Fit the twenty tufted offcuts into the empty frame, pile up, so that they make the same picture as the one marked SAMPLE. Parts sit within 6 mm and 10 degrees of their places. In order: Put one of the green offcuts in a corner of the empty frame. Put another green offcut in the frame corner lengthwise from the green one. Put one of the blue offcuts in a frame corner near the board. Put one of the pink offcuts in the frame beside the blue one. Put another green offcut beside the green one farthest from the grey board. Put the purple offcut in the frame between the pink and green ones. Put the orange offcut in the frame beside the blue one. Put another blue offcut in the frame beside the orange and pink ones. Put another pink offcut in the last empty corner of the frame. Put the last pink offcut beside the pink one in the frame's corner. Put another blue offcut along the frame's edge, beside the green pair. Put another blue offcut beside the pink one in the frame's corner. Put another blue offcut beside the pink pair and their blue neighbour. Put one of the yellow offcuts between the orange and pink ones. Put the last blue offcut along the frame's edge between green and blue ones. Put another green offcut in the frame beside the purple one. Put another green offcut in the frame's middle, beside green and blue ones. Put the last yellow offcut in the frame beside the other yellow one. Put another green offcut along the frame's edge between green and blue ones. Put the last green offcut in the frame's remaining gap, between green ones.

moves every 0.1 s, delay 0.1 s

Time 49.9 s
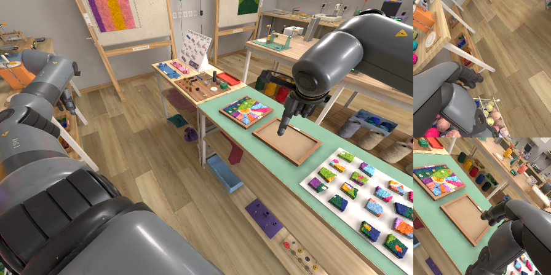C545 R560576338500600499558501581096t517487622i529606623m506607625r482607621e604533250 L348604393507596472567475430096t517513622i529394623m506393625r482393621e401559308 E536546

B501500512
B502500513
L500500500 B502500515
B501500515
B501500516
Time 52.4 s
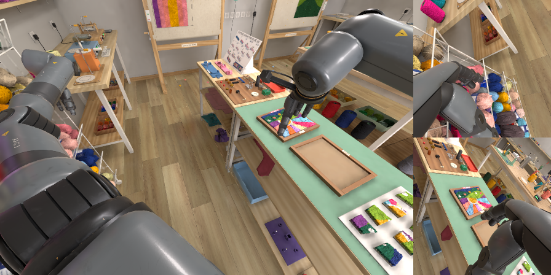C546 R560576338500600499558500581096t517487622i529606623m506607625r482607621e604533250 L348604393507596472567475430096t517513622i529394623m506393625r482393621e401559308 E536546

B500500501
B500500502
B501500504
B501500506
B501500508
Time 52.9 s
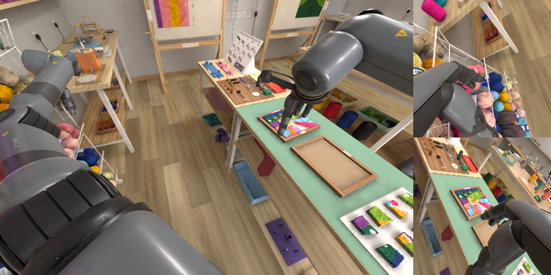C545 R560576338500600499558500581096t517487622i529606623m506607625r482607621e604533250 L348604393507596472567475430096t517513622i529394623m506393625r482393621e401559308 E536546

B500500508
B500500508
B501500508
B501500508
B501500507
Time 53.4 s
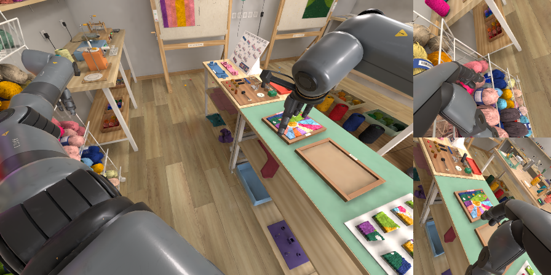C545 R560576338500600499558500581096t517487622i529606623m506607625r482607621e604533250 L348604393507596472567475430096t517513622i529394623m506393625r482393621e402559309 E536546

B501500506
B500500504
B500500503
hold
hold
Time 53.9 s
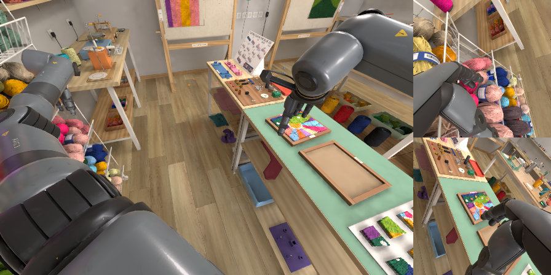C546 R560576338500600499558501581096t517487622i529606623m506607625r482607621e604533250 L348604393507596472566475430096t517513622i529394623m506393625r482393621e401559308 E536546

L500500500
hold
hold
hold
hold
Lr500499500
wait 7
Lr500501500
hold
hold
E491501
E470502
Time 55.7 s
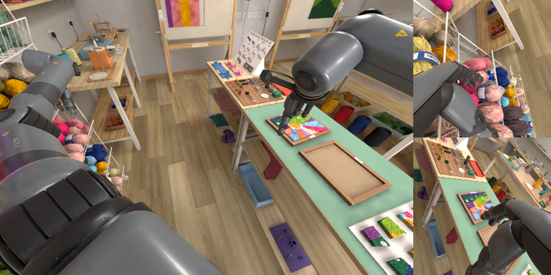C546 R560576338500600499558501581096t517487622i529606623m506607625r482607621e604533250 L348604393507596472567475430096t517513622i529394623m506393625r482394621e401559308 E536546

E438504
E405506
E378509
E361510
E355510
